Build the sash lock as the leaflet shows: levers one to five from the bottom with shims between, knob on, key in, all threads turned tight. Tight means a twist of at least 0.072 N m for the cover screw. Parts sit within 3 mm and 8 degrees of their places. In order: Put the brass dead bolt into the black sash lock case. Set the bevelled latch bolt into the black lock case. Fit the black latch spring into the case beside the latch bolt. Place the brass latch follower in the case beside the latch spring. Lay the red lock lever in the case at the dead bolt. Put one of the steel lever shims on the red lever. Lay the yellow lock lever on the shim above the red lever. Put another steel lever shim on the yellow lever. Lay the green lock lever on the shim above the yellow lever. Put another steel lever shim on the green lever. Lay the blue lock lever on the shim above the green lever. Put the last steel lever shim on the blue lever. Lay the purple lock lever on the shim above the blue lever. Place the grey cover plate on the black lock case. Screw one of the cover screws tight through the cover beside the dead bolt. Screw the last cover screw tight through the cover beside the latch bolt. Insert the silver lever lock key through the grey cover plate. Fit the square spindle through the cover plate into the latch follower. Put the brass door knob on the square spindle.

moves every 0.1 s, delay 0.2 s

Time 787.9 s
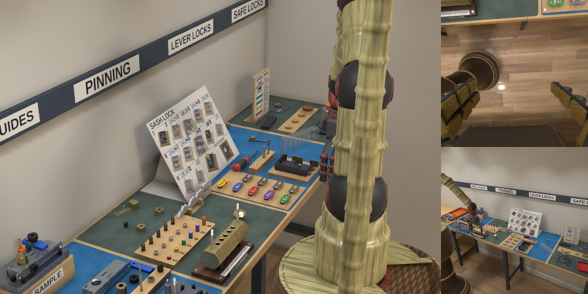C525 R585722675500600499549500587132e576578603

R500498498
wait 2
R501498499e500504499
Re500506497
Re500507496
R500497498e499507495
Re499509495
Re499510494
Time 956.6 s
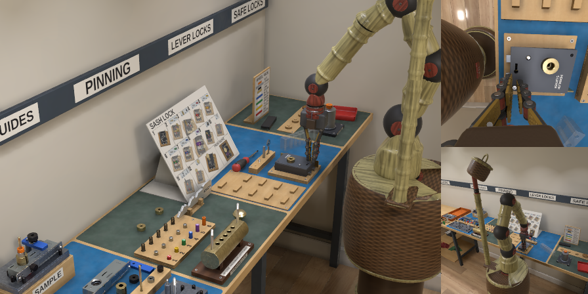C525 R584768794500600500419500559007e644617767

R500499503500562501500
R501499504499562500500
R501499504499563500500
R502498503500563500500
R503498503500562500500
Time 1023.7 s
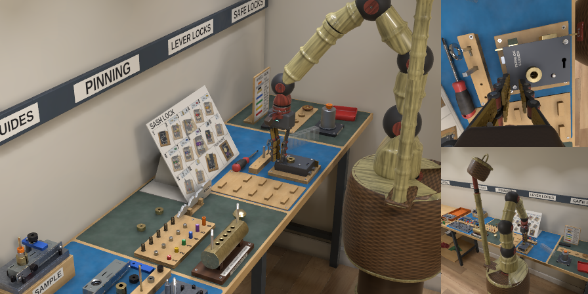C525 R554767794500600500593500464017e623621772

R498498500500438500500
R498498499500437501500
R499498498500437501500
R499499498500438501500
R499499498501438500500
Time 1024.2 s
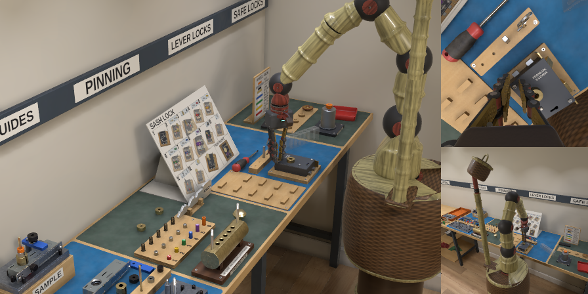C525 R553767794500600500581500559017e622621772

R500499497501438500500
R501498497500437500500
R502498497500437501500
R502498498500438501500
R503499498500438501500
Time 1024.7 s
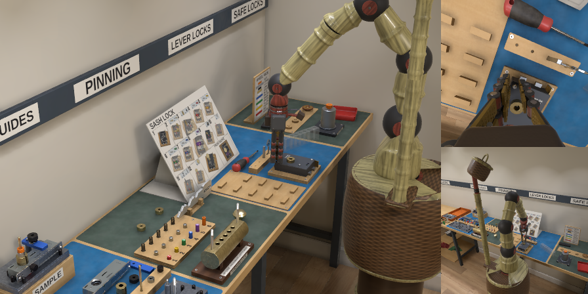C525 R552767793500600500484500599017e622621772

R504498498500438500500
R504498498501437500500
R505498499501437501500
R505499500500438501500
R505499501500438500500
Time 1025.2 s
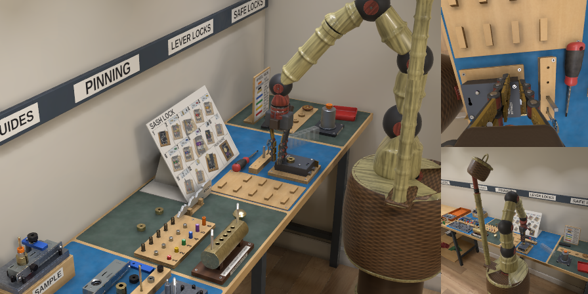C525 R553767791500600500405500530017e623621771

R504499501500442500500
R503499501500462500500
R502499500500484501500
R502498500
hold
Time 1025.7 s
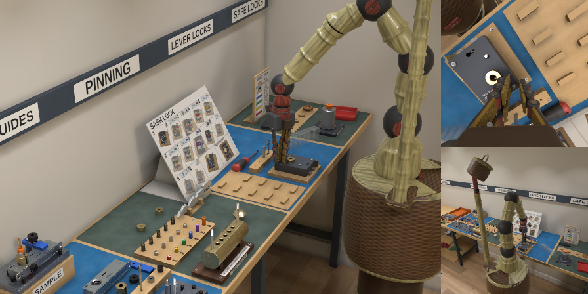C525 R555767792500600499416500446017e623621771

R501498501500501500500
R500500501
R500501501501501499483
hold
R502499500500501500500
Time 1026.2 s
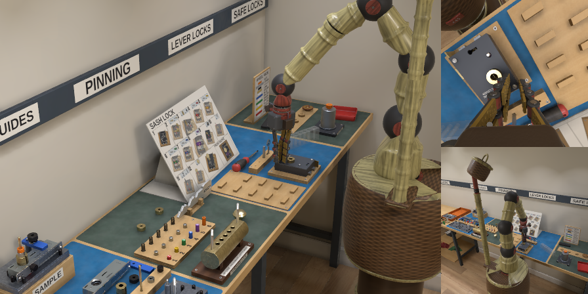C525 R555767792500600500416500446017e623621771

R502499500
hold
hold
hold
hold
